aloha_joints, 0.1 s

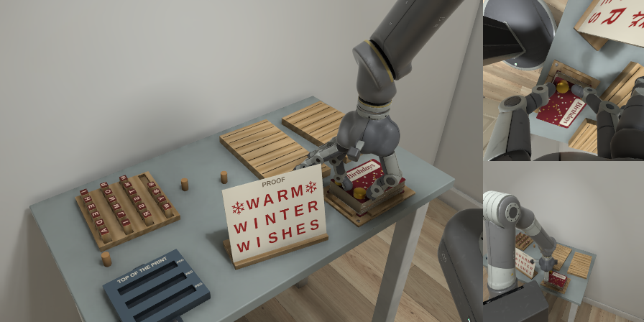R joints 28 10 -30 139 0 38 -45, 247 -283 72, 0 0 -100, 86 -50 0, 30, tips 0 -28 175, 30 125 157, 0 26 178, -30 123 159. Torso joints 698. Base. Camera 445 464 692, 5 -80 -60, -100 -4 -2
[0.484, 0.174, -0.526, 2.431, -0.008, 0.659, -0.781, 0.20, 0.000, -0.028, 0.175, 0.030, 0.125, 0.157, 0.000, 0.026, 0.178, -0.030, 0.123, 0.159, 0.698, 0.000, 0.000, 0.000]

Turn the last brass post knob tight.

[0.527, 0.178, -0.481, 2.433, -0.012, 0.647, -1.023, 0.08, 0.000, -0.017, 0.175, 0.030, 0.126, 0.156, 0.000, 0.014, 0.178, -0.030, 0.125, 0.157, 0.698, 0.000, 0.000, 0.000]
